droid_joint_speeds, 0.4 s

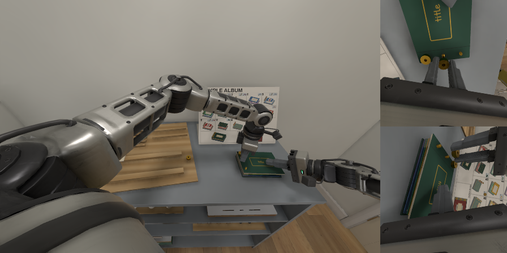R joints 87 15 -136 54 23 44 155, 573 -4 63, 10 86 -50, 6 50 87, 0. L joints 90 17 -110 68 98 -72 156, 531 93 66, 0 0 -100, -96 -27 0, 20. Torso joints 461. Base. Camera 108 53 498, 63 49 -60, 62 -79 0

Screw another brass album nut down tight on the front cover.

[0.00, 0.00, 0.00, 0.01, 0.00, 0.00, 0.00, 1.00, -0.01, -0.07, -0.05, -0.09, 0.05, 0.04, 0.38, 0.86, -0.001, 0.000, 0.000, 0.000]
